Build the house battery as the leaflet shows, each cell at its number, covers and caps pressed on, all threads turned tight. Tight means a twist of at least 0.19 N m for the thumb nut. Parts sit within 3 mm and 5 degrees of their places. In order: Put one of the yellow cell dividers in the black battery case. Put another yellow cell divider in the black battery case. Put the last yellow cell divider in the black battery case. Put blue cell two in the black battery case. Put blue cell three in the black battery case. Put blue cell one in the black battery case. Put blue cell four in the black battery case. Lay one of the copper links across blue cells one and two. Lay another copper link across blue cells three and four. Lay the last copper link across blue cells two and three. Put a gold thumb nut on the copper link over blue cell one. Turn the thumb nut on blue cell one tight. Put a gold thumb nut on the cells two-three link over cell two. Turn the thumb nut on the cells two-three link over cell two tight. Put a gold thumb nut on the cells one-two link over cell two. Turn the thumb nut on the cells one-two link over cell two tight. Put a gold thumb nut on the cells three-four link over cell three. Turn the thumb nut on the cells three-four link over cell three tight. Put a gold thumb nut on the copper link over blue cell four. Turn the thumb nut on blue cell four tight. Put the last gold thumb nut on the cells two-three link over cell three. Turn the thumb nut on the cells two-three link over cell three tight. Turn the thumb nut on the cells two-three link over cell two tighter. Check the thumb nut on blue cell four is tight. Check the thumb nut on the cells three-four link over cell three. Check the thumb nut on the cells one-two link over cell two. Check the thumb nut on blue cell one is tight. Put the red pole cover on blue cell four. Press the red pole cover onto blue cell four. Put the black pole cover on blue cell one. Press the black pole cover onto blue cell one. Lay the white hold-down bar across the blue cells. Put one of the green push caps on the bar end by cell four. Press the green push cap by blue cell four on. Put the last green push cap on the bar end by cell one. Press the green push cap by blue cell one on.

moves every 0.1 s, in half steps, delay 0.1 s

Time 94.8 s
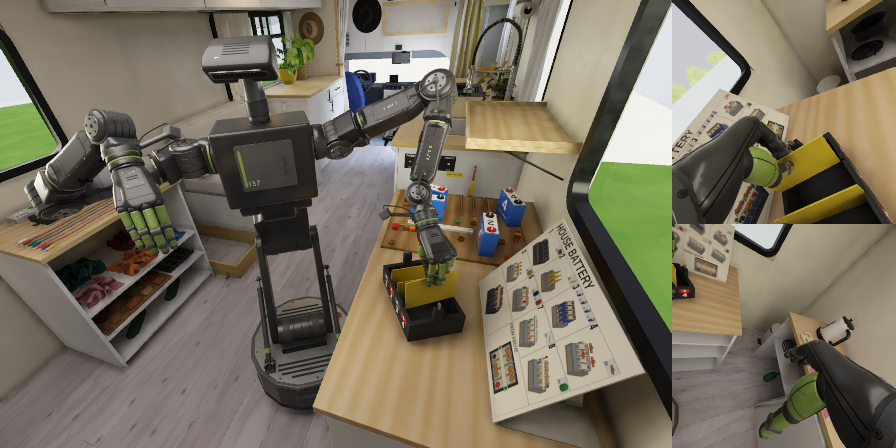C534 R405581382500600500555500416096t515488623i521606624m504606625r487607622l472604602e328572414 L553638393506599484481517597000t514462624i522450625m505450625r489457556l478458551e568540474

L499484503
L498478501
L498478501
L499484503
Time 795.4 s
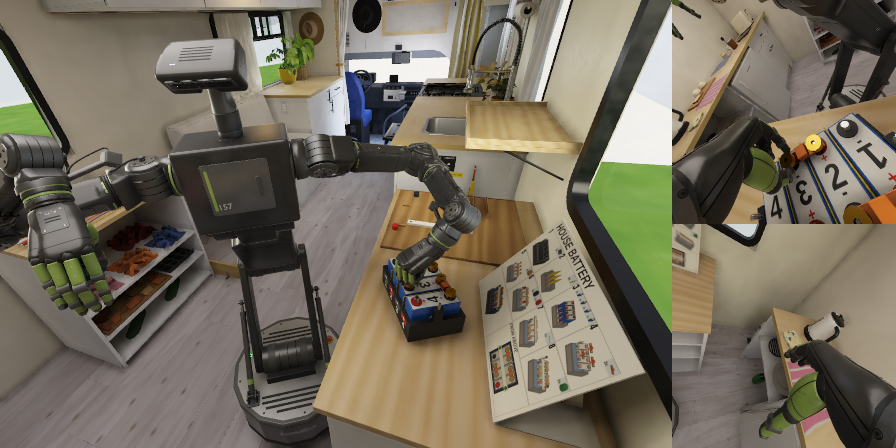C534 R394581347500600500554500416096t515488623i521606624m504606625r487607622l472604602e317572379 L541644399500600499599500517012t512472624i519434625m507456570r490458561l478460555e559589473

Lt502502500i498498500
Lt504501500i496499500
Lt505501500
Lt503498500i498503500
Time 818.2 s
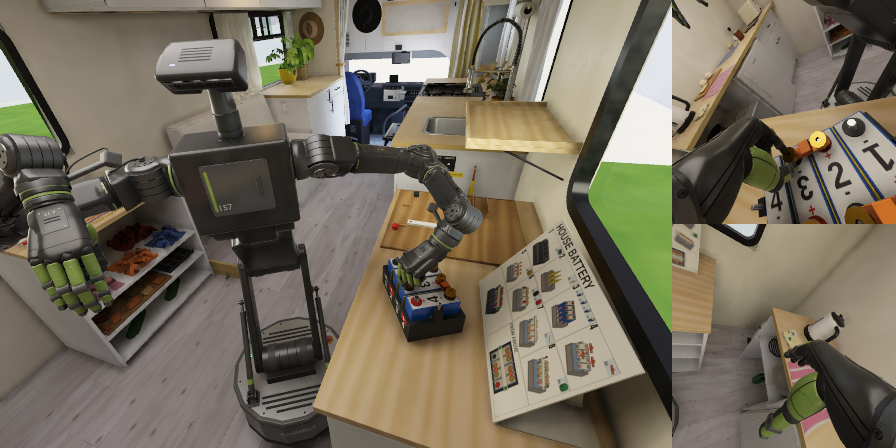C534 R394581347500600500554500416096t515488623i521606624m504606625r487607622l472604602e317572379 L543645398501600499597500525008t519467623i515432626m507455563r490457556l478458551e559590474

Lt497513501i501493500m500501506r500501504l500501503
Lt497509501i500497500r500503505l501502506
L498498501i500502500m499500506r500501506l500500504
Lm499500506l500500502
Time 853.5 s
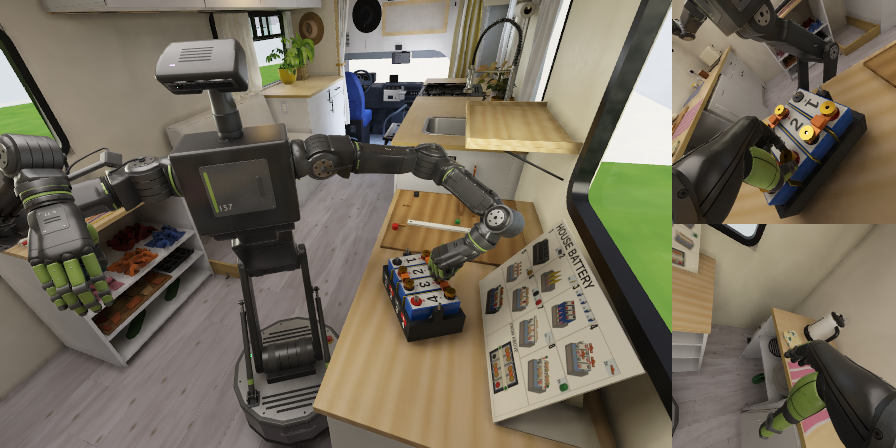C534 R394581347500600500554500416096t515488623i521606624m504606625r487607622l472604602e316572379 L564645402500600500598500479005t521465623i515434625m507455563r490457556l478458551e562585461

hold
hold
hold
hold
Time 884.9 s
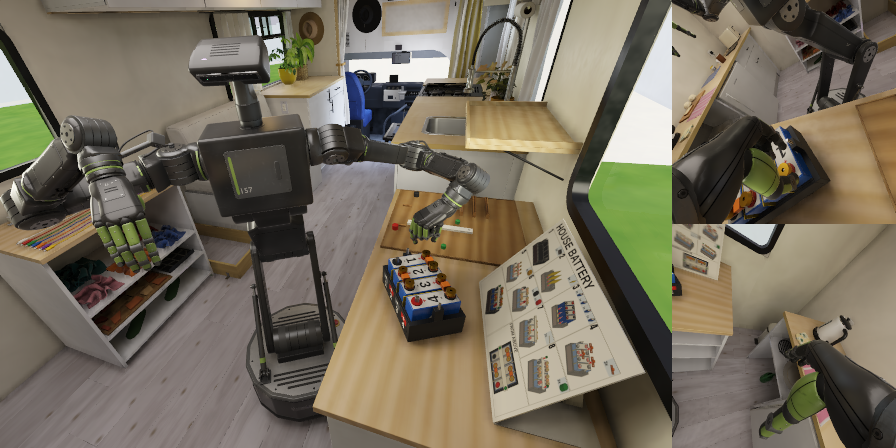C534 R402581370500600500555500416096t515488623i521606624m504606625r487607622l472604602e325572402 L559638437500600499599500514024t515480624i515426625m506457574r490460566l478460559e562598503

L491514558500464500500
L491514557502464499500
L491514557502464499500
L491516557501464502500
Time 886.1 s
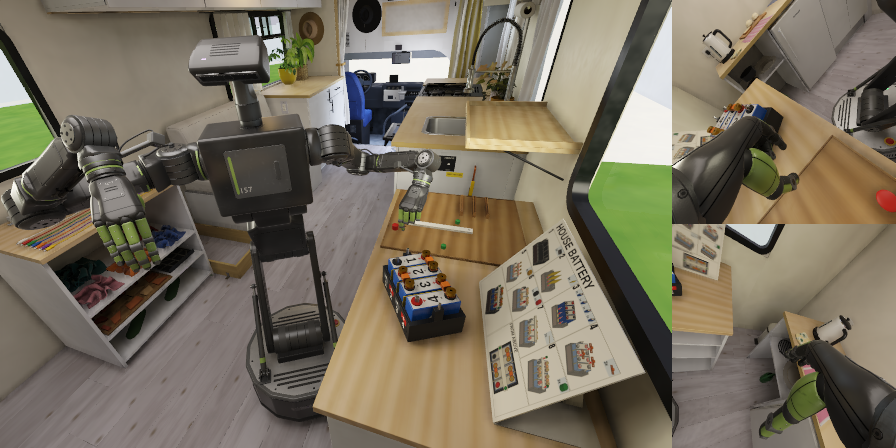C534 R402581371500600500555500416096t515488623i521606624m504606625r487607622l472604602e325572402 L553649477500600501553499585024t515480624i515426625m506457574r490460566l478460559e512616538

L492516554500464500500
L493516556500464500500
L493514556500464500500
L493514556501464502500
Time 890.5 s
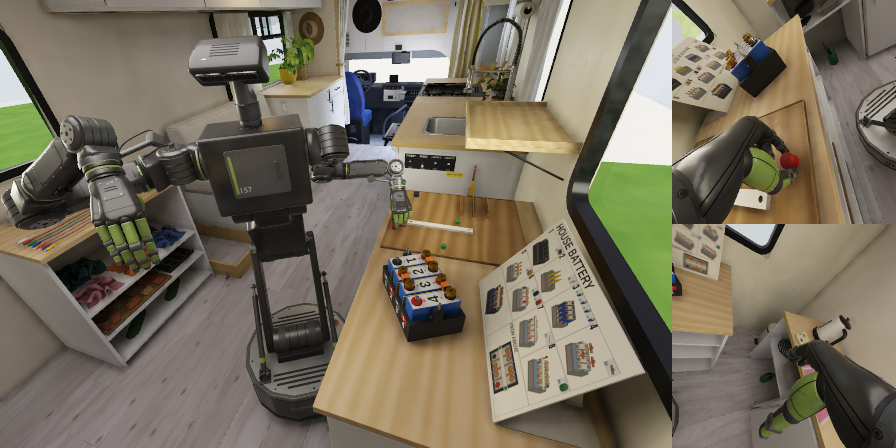C534 R401581371500600500555500416096t515488623i521606624m504606625r487607622l472604602e325572402 L549670505500600502495498600009t515471624i516438625m506457571r490460563l479460556e479621535

Lm500500497r500500497l500500498
hold
L499494498m500500497r500499497l500499498
L499470498e502478516
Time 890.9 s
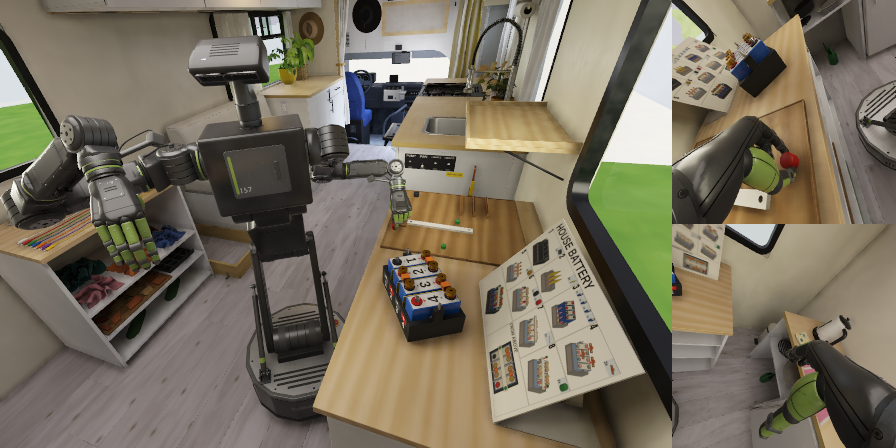C534 R401581371500600500555500416096t515488623i521606624m504606625r487607622l472604602e325572402 L549670505500600502495498600009t515471624i516438625m506456567r490460559l479460554e479621535

L502442499m500500497l500499498
L502416499
L501398497m500499498r499499499l500499499e513476519
L501390497e523500504
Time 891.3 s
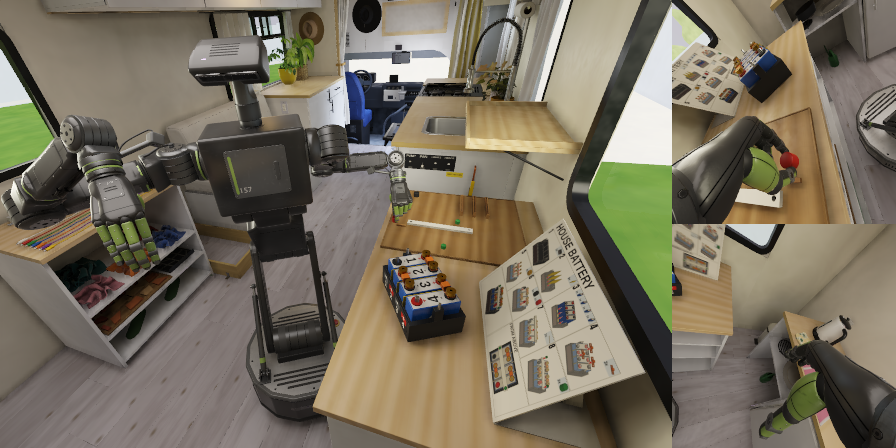C534 R401581371500600500555500416096t515488623i521606624m504606625r487607622l472604602e325572402 L549659505500600502495498600009t515471624i516438625m506456564r490459557l478459552e480615540

L501392496e535514496
L500398483500502500500r500498499e542498504
L499410462501506502500e546480515
L496440431501510502500
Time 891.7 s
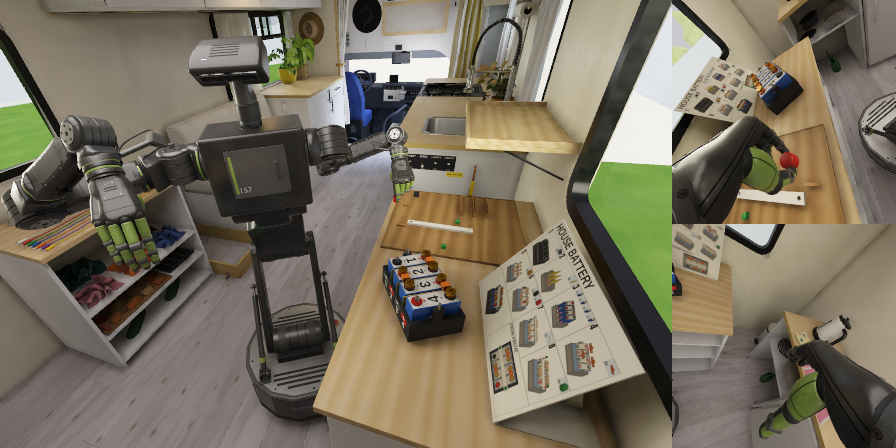C534 R401581371500600500555500416096t515488623i521606624m504606625r487607622l472604602e325572402 L549635503501600501495499600010t515471624i516438625m506455563r490458556l478458551e486615541

L496474406498514501500
L495494393498514501500
L494502389500514500500
L494504389500516500500e583518476
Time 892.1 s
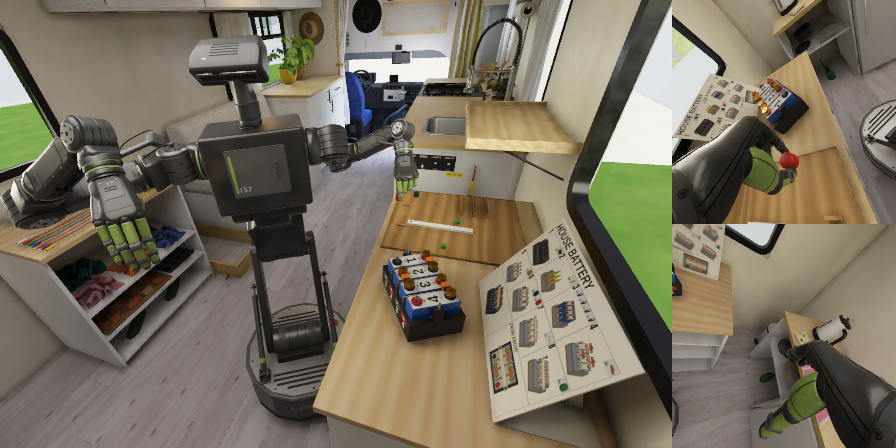C534 R401581371500600500555500416096t515488623i521606624m504606625r487607622l472604602e325572402 L549627485500600501504499600010t515471624i516438625m506455563r490457556l478458551e498613542

L494504389498516501500e592538454
L495502391498514501500e593534445
L495502391498514501500e594514447
L493502392499516498500
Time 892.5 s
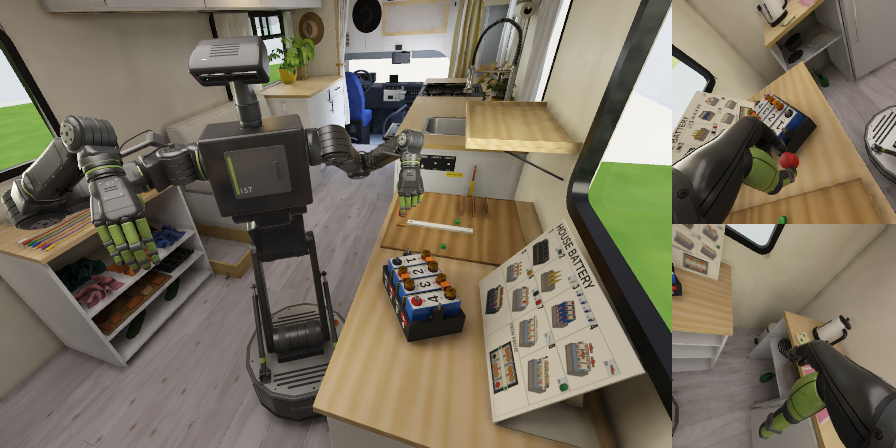C534 R402580371500600500555500416096t515488623i521606624m504606625r487607622l472604602e325572402 L548628458500600501517499599010t515471624i516438625m506455563r490457556l478458551e523619531

L493504392499516498500
L492502390498516501500
L492502390498514501500
L493504392497514499500
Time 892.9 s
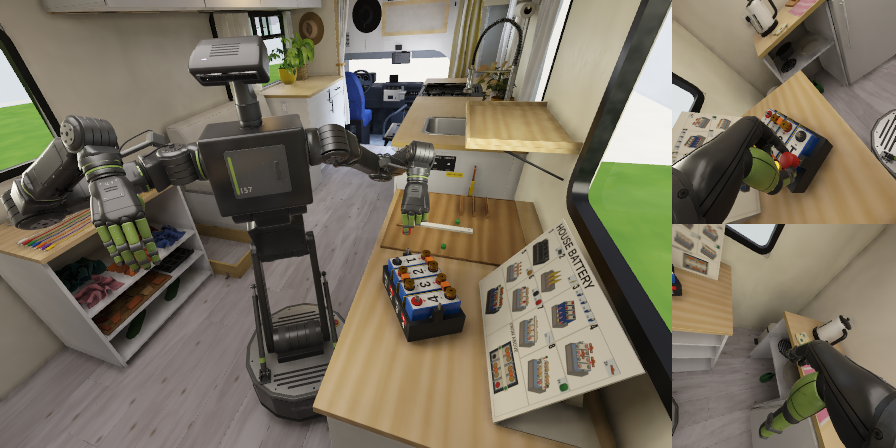C534 R402581370500600500555500416096t515488623i521606624m504606625r487607622l472604602e325572402 L546629434500600502529498596010t515471624i516438625m506455563r490457556l478458551e545615517

L493504392497516499500
L493502392498516501500
L493502392498516501500
L492502401496514501500e564406424
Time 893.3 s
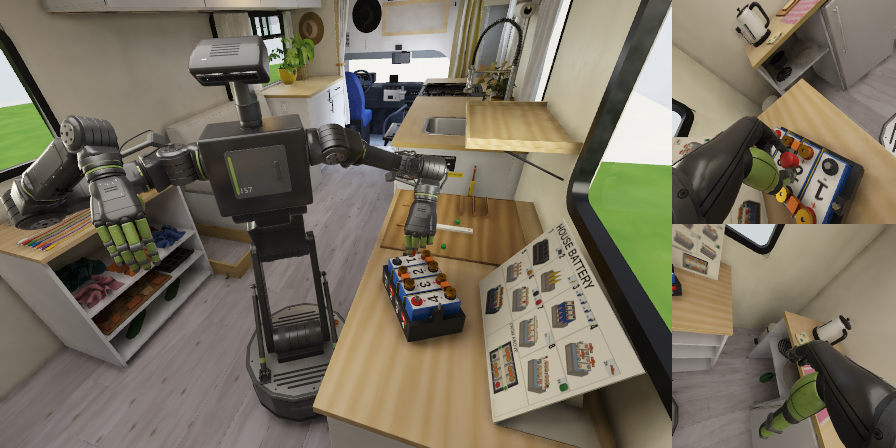C534 R402581370500600500555500416096t515488623i521606624m504606625r487607622l472604602e325572402 L545630413501600502539498592010t515471624i516438625m506455563r490457556l478458551e558606503

L493502409496512501500
L494502424498510501500
L498500441498508501500e523322428
L502500452
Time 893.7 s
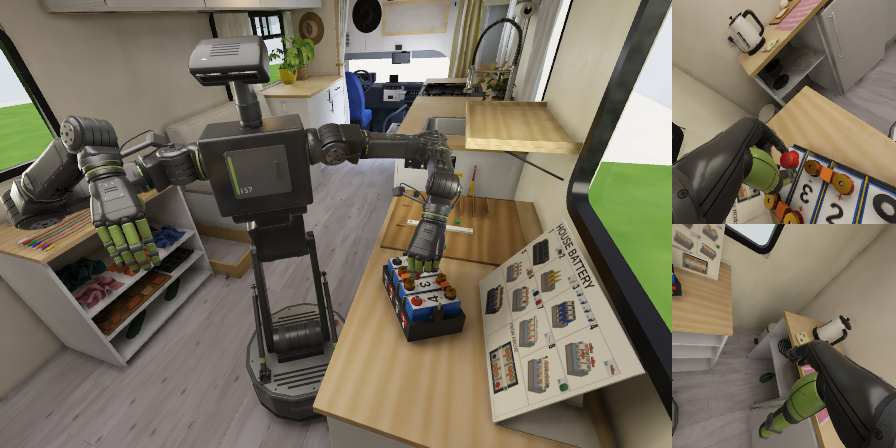C534 R402581370500600500555500416096t515488623i521606624m504606625r487607622l472604602e325572402 L544631391501600502549498587010t515471624i516438625m506455563r490457556l478458551e572569482

L498500465496502501500
hold
L499498498
hold
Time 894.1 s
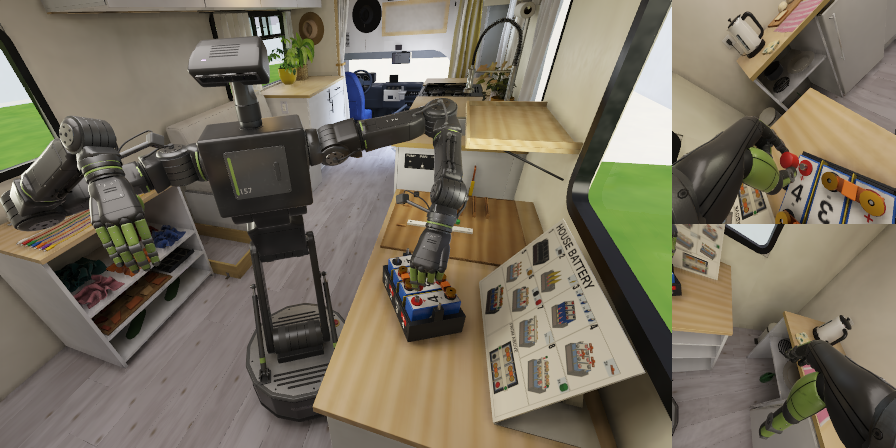C534 R402581370500600500555500416096t515488623i521606624m504606625r487607622l472604602e325572402 L544631385500600500551500586010t515471624i516438625m506455563r490457556l478458551e571559475

hold
L499514504501502497500
L498536507
L498536507501500497500
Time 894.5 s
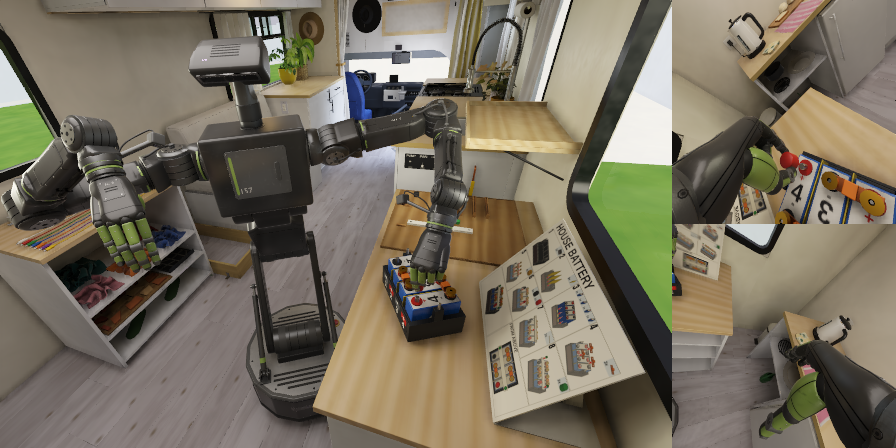C534 R402581370500600500555500416096t515488623i521606624m504606625r487607622l472604602e325572402 L544633385501600500551499586010t515471624i516438625m506455563r490457556l478458551e571559474

L499522504
L499508503
hold
hold
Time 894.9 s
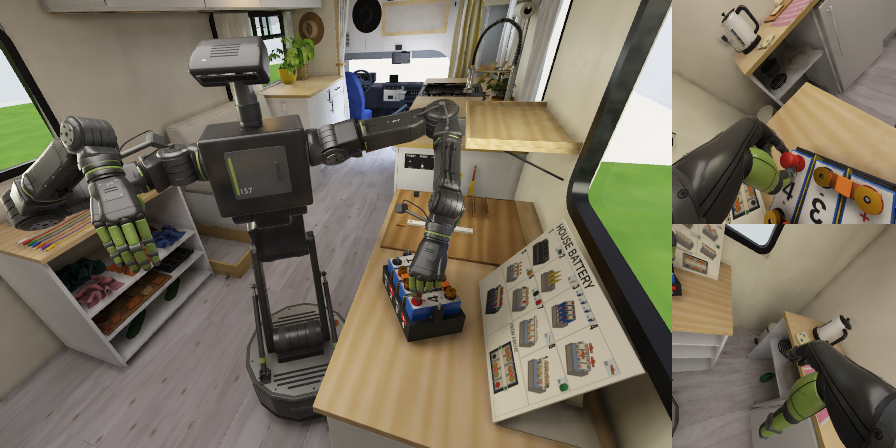C534 R402581370500600500555500416096t515488623i521606624m504606625r487607622l472604602e325572402 L544639386502600501551498586010t515471624i516438625m506455563r490457556l478458551e571559472

hold
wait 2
L498496505
hold
Lt503483495
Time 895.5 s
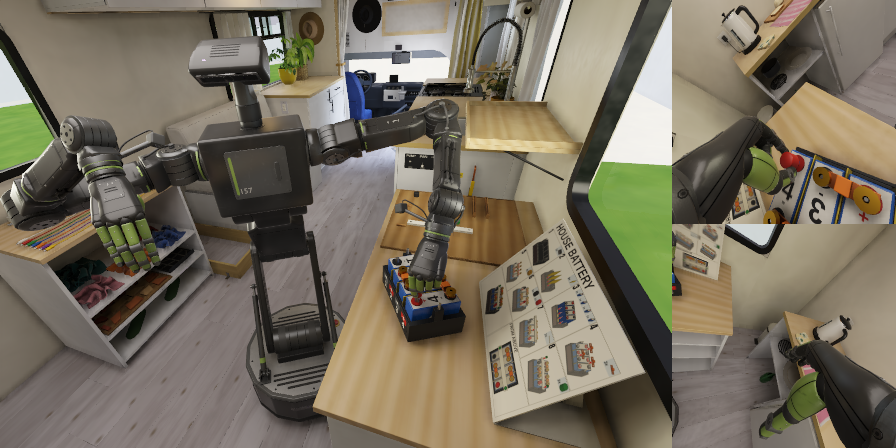C534 R402581370500600500555500416096t515488623i521606624m504606625r487607622l472604602e325572402 L544639386502600501551498586010t515471624i516438625m506455563r490457556l478458551e571559473

hold
hold
L498498501
L498500501
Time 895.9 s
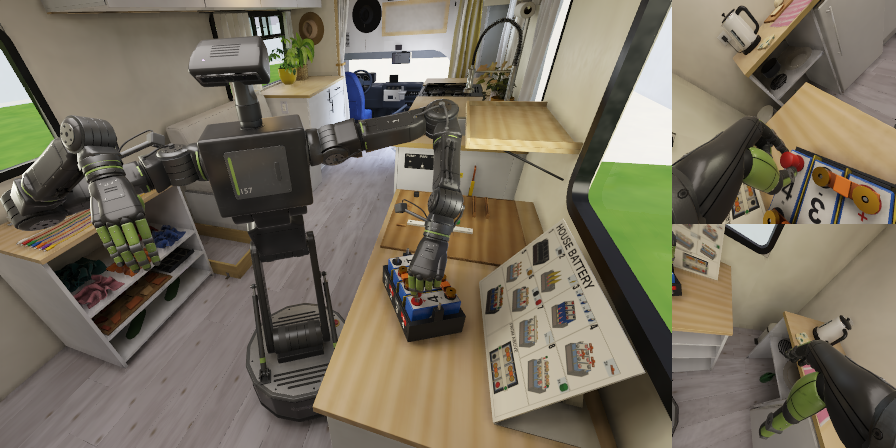C534 R402581370500600500555500416096t515488623i521606624m504606625r487607622l472604602e325572402 L544639386502600501551498586010t516471624i516438625m506455563r490457556l478458551e571559473

L498500501497500499500
L500500500
L500502500
L499504498
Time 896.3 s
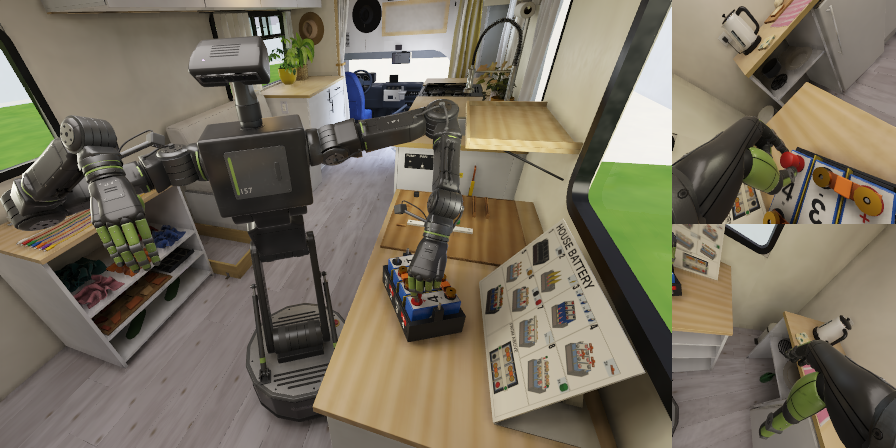C534 R402581370500600500555500416096t515488623i521606624m504606625r487607622l472604602e325572402 L544640386502600500551499586010t516471624i516438625m506455563r490457556l478458551e571559472

L499502498
L498502501
L499504503
L499506503
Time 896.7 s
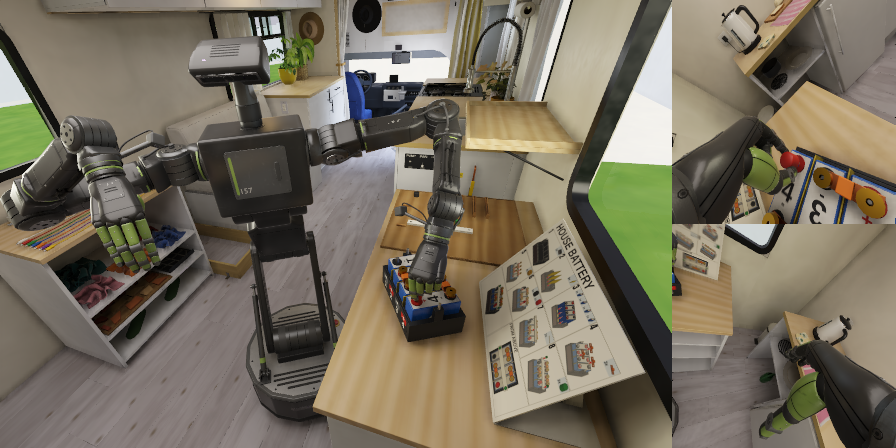C534 R402581370500600500555500416096t515488623i521606624m504606625r487607622l472604602e325572402 L544641386502600500551499586010t516471624i516438625m506455563r490457556l478458551e571559471

L499508503
L499510503
L499510503
hold
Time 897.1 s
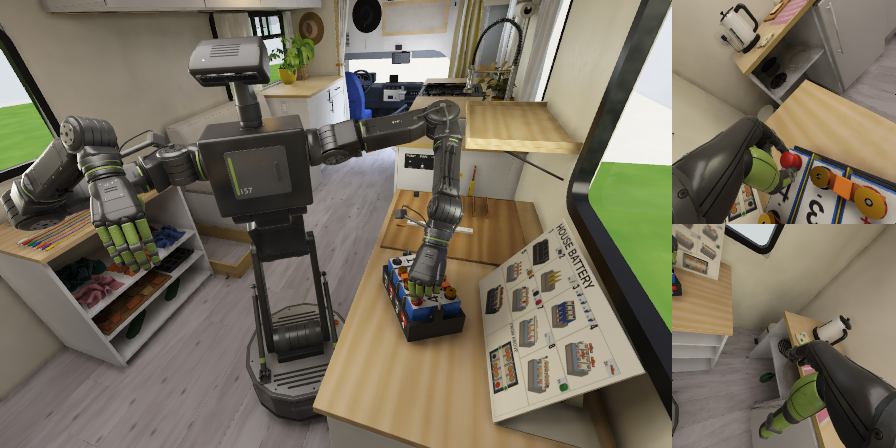C534 R402581370500600500555500416096t515488623i521606624m504606625r487607622l472604602e325572402 L544643386502600500551499586010t516471624i516438625m506455563r490457556l478458551e571559471

hold
hold
Lt501490498i501508498
Lt500499500i500501500
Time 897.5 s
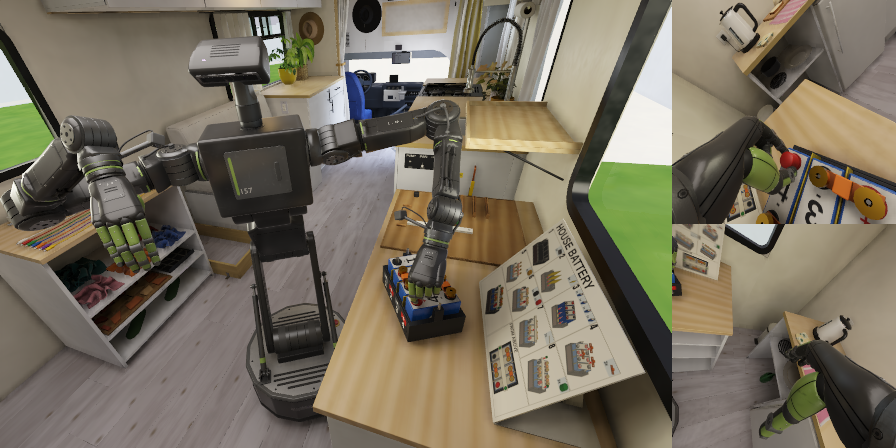C534 R402581370500600500555500416096t515488623i521606624m504606625r487607622l472604602e325572402 L544643386502600500551499586010t516471624i515437625m506455563r490457556l478458551e571559470

Lt500502500i500498500
Lt500504500i500497500
Lt500504500i500497500
hold
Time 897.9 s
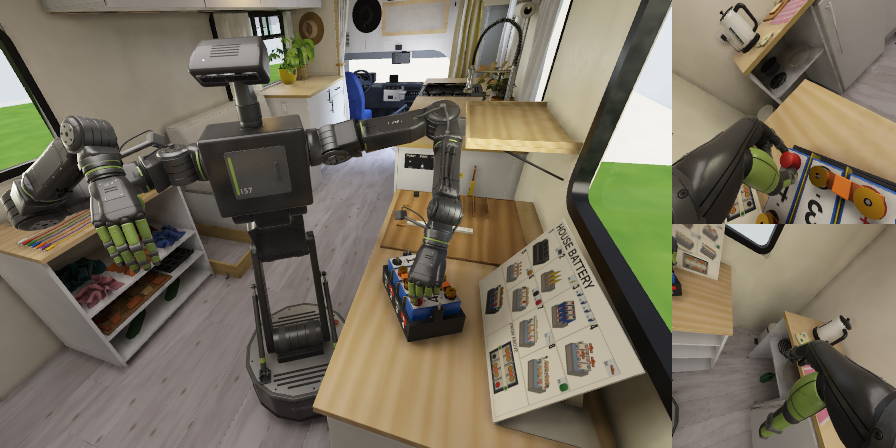C534 R402581370500600500555500416096t515488623i521606624m504606625r487607622l472604602e325572402 L544643386502600500551499586015t515475624i515434625m506455563r490457556l478458551e571559470

Lt500501500i500497500m500501504r500501504l501502502
Lm500501507l501502503
Lm500502507r500502507l501502506
Lm500500506r500500504
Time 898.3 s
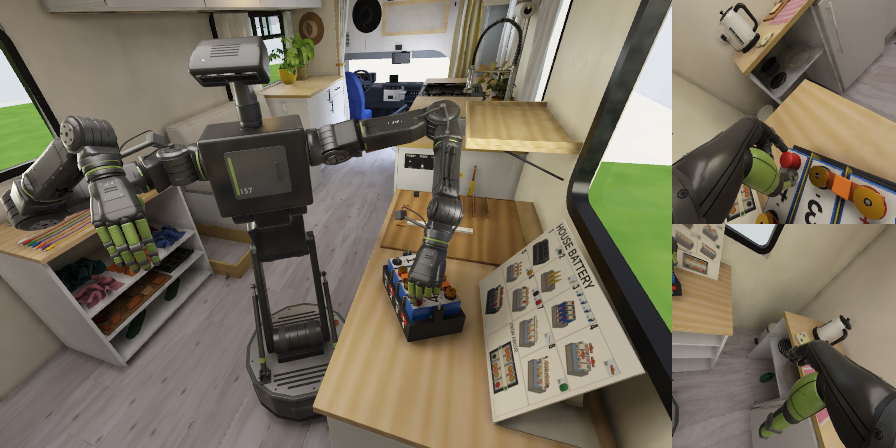C534 R402581370500600500555500416096t515488623i521606624m504606625r487607622l472604602e325572402 L544643386502600500551499586017t515476624i515431625m506457568r490458559l479460554e571559470

Lm500500505r500499503l500501503
Lm500500502r500500502l500500502
L499492503m500499502l500500502
L499484503
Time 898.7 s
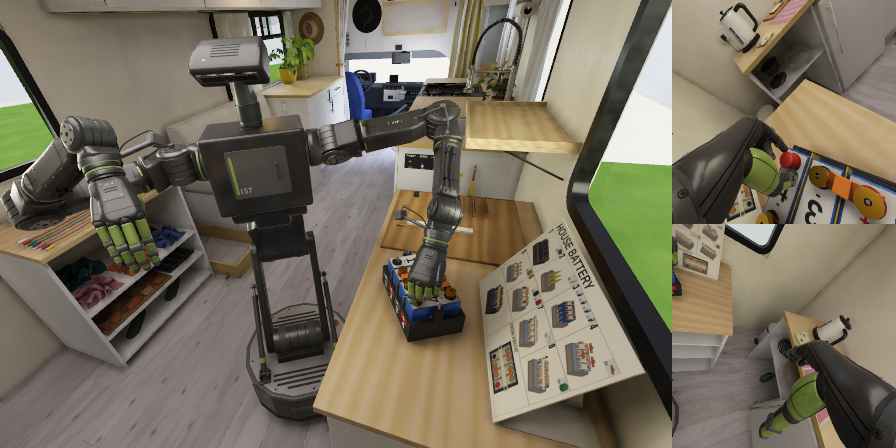C534 R402581370500600500555500416096t515488623i521606624m504606625r487607622l472604602e325572402 L544643386502600500551499586017t515476624i515431625m506457573r490458564l479461558e571559470

L497478503501500502500r500501501
L497474503
L499478503r500501501
L499488503
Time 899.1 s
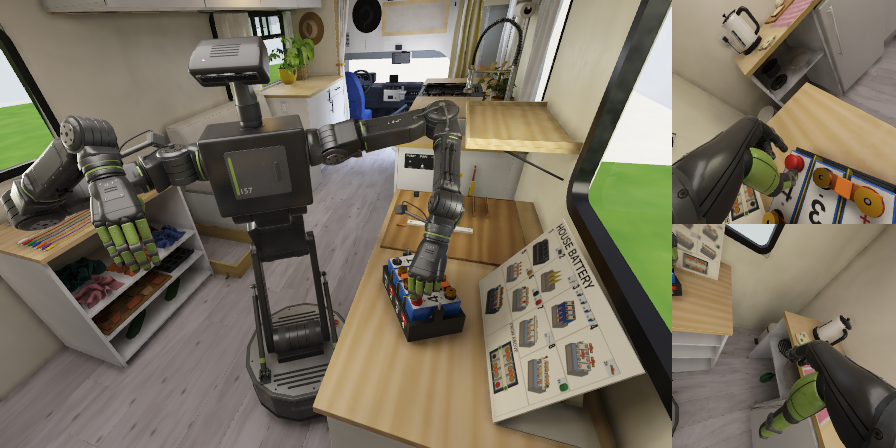C534 R402581370500600500555500416096t515488623i521606624m504606625r487607622l472604602e325572402 L544638386501600500551499586017t515476624i515431625m507456574r490460565l479461559e571560473

Lr500500501
L499498503498500501500
hold
hold
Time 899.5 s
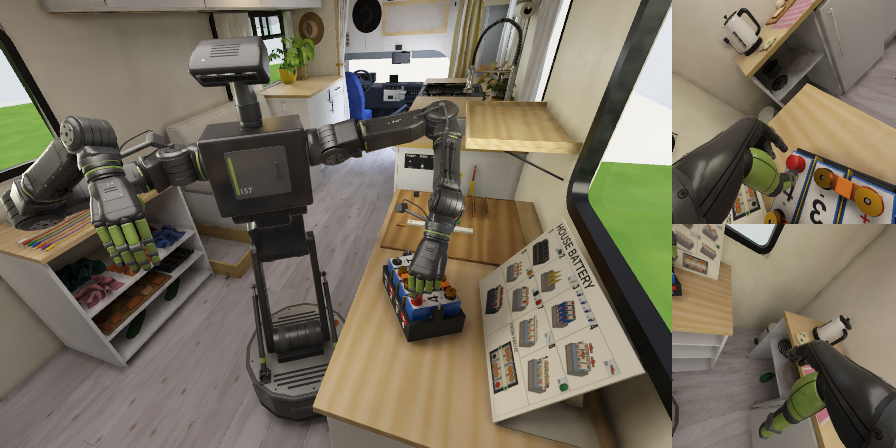C534 R402581370500600500555500416096t515488623i521606624m504606625r487607622l472604602e325572402 L544638386501600499551500586017t515476624i515431625m507456574r490460566l479461559e571560474

Lt500495500i500505500
L501498502
Li500505500
Lt500496500i500505500
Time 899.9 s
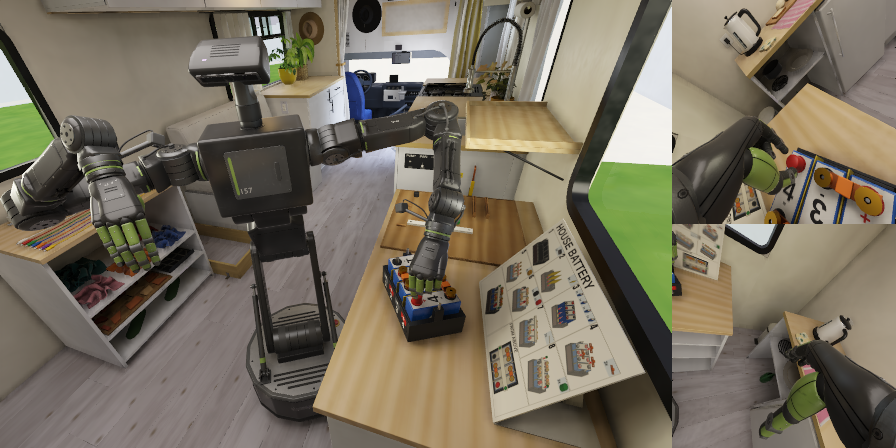C534 R402581370500600500555500416096t515488623i521606624m504606625r487607622l472604602e325572402 L544638386501600499551500586011t515471624i515435626m507456574r490460566l479461559e571560474

Lt500496500i500505500
Li500505500
Lt499496500i500506500
Lt500496500i501506500
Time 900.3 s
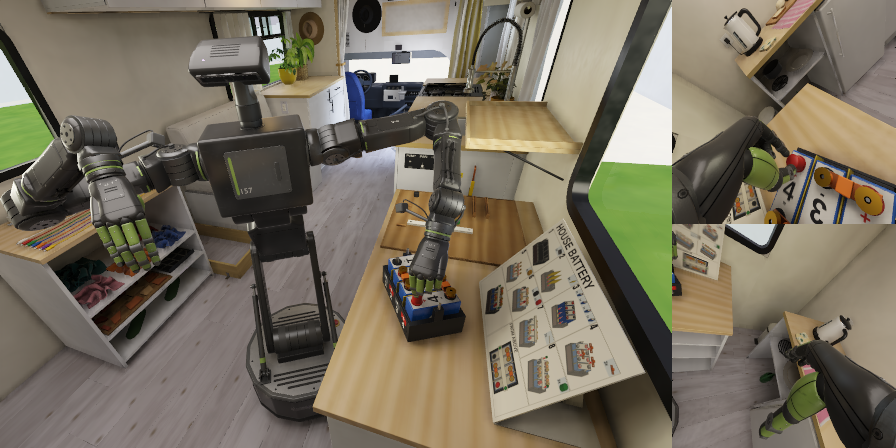C534 R402581370500600500555500416096t515488623i521606624m504606625r487607622l472604602e325572402 L544638386501600499551500586004t516468624i516440626m507456574r490460566l479461559e571560474

Lt500496500i501506500
Lt500496500i501506500
Lt500496500
Lt499496500
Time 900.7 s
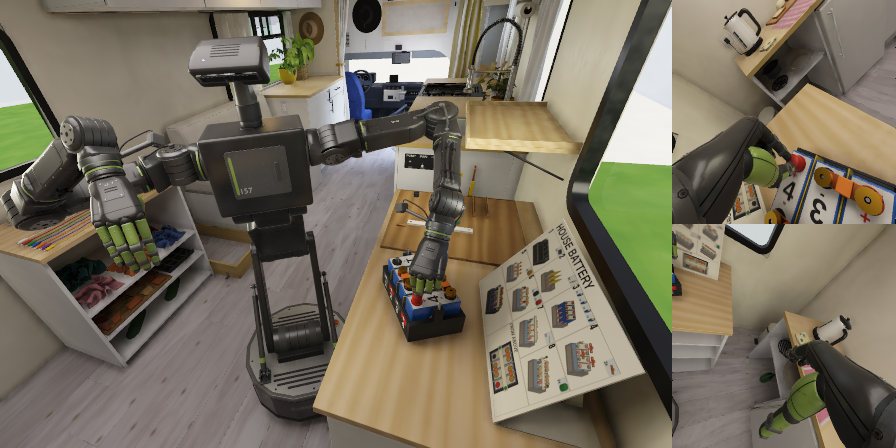C534 R402581370500600500555500416096t515488623i521606624m504606625r487607622l472604602e325572402 L544638386501600499551500586000t515463624i517447626m506456574r490460566l479461559e571560474

Lt500496500
L501496502
Lt501489496i502513495m500500499r500500499
Lt502480492i504522491m500500497r500500497l501500497
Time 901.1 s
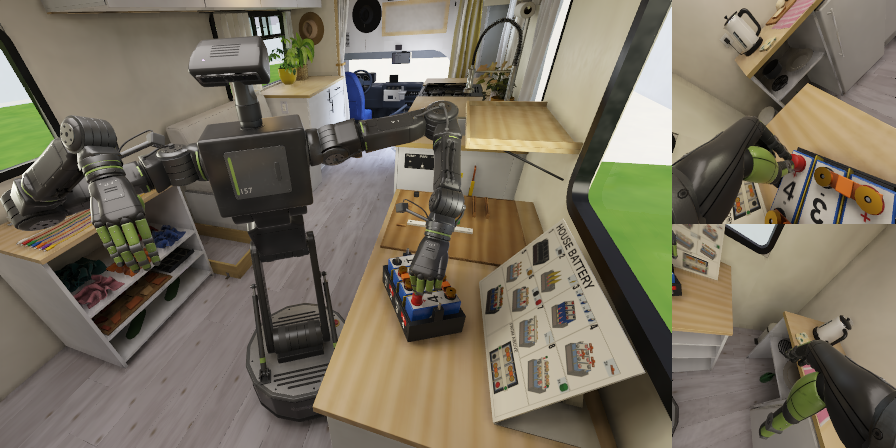C534 R402581370500600500555500416096t515488623i521606624m504606625r487607622l472604602e325572402 L544638386501600499551500586000t515460625i517448626m506456574r490460566l479461559e571561474

L499498503t501489496i502512496
Lt501497499i501504499m500500497r500500497
Lt500499499i500499500m500500497r500500497l500500498
Lt500497499i501500500r500499498l500499499
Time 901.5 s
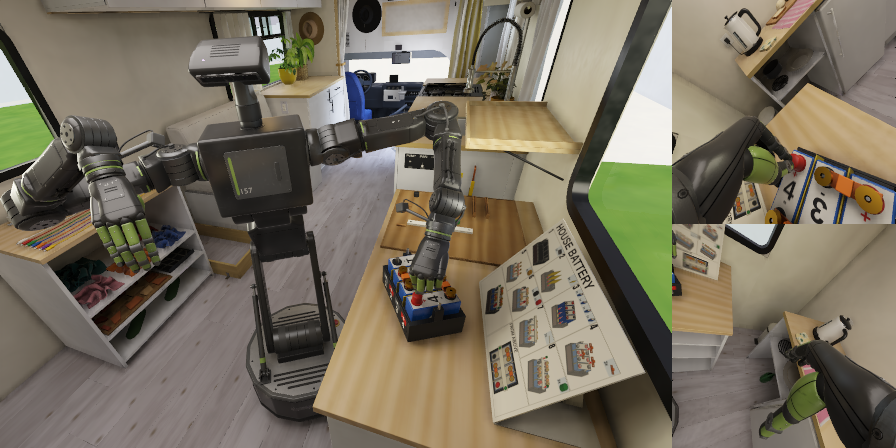C534 R402581370500600500555500416096t515488623i521606624m504606625r487607622l472604602e325572402 L544638386501600499551500586000t514461624i517450625m507456570r490460562l479461556e571561474

L499500503t500496498i500501499m500500499r500499500l500499500
L499504503t501496499m500500501l500500501
L499508503r500500501
L498512501t501495499
L498514501t500495498i500499500m500500501r500500501l500500501
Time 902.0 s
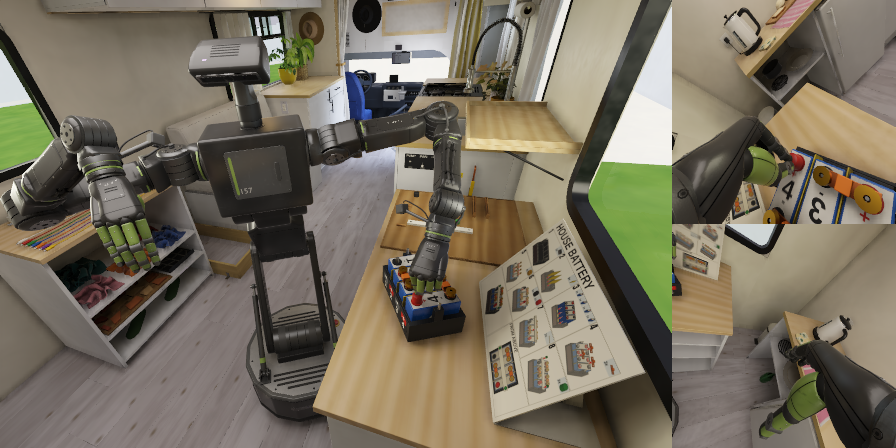C534 R402581370500600500555500416096t515488623i521606624m504606625r487607622l472604602e325572402 L544639386501600499551500586000t514463625i517452625m507456570r490459562l479460556e571561473

L499520504t502485495i502507497
L502528506t503473489i504518490m500501500r499500500l501500500
L503532508t506458478i507532478m500500497r499500497l500499498
L503536509t509449467i510540465
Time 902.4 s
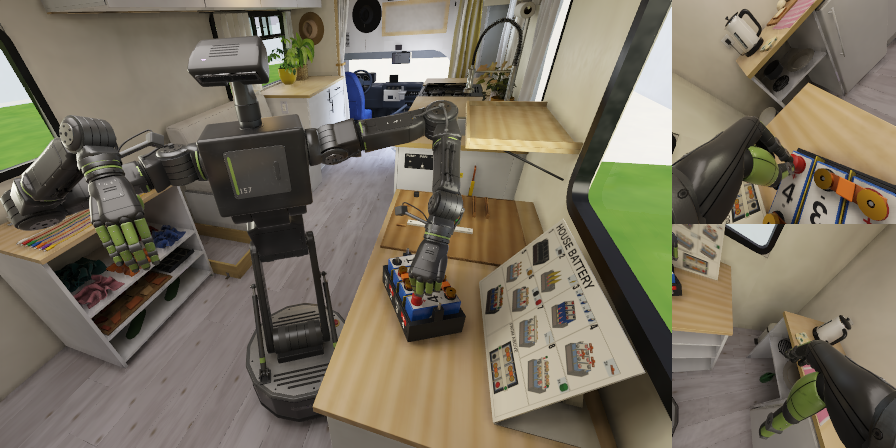C534 R401581371500600500555500416096t515488623i521606624m504606625r487607622l472604602e325572402 L544640385501600498551502586000t514464625i518455624m507456571r490459563l479460557e571560472

Lt508452471i509536471m500500497l500500498
L505530507t508457476i507531477m500500497r500499497l501499498
L505518507t508461480i506527482
L505506507t508466485i505522487m500499498l500499498
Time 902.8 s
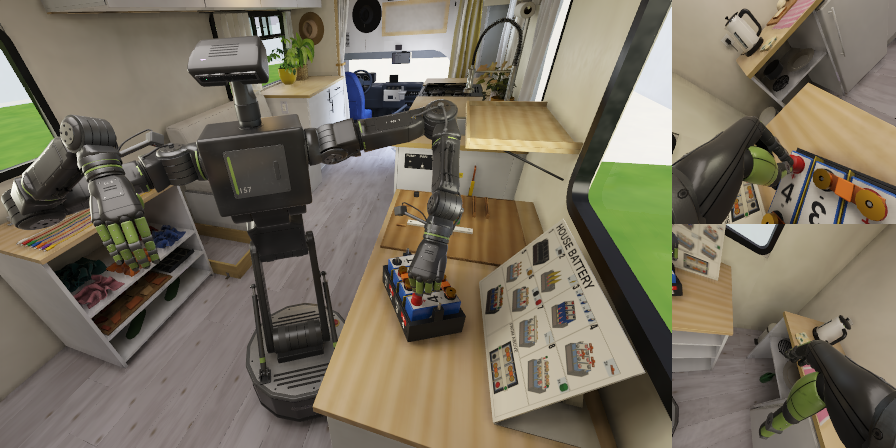C534 R401581371500600500555500416096t515488623i521606624m504606625r487607622l472604602e325572402 L544640386501600498551501586000t511462624i518458622m507456567r490459560l478460554e571560472

L502492506t508472489i504518490m500499500
L501484504t508480493i502511494m500500501r500500501l500501501e499496504
Lt506504503i497487506m500501503r500501503l501501503
Lt506504503i498488505m500501505r500501504l501502504
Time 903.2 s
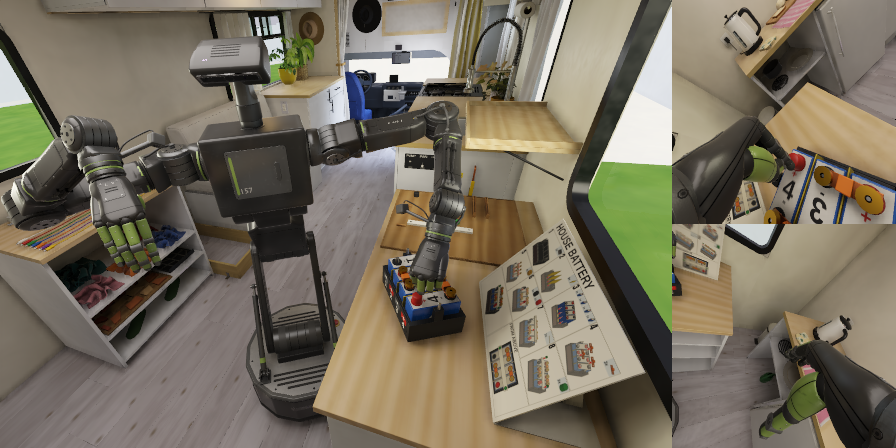C534 R402581370500600500555500416096t515488623i521606624m504606625r487607622l472604602e325572402 L544639386501600500551500586000t509451621i519464620m507456566r490458559l478459553e571560473

Lt506507503i497486505m500501505r500501504l501501504
Lt509485494i502508496m500500503l500501502
L499496503t509484493i502509495m500499500r500499500l500500499
Lm500500499
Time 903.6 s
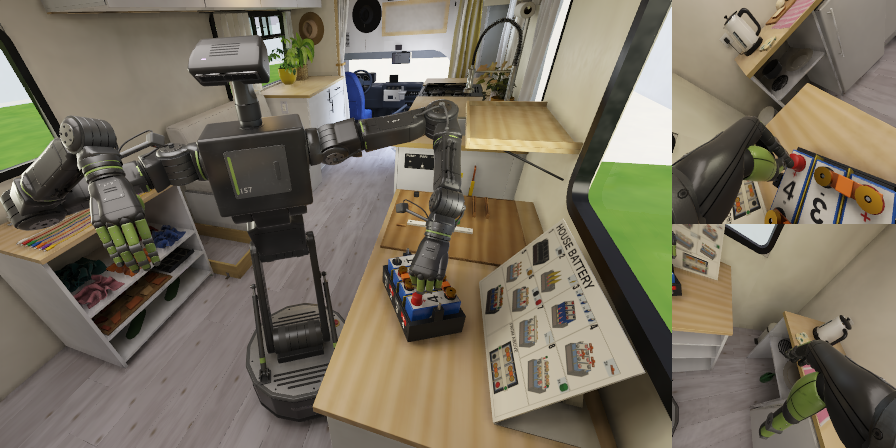C534 R402581370500600500555500416096t515488623i521606624m504606625r487607622l472604602e325572402 L544638386501600499551500586000t508450621i519462620m506456570r490460563l479461557e571560474

Lt507494498i501500500m500501500r500500499l501500500
L496498501t506513503i498481504m500500502r500500502l501500502
Lt505527505i498468505r500501503l500500503
Lt504528504i498468504m500500502r500501503l500500502
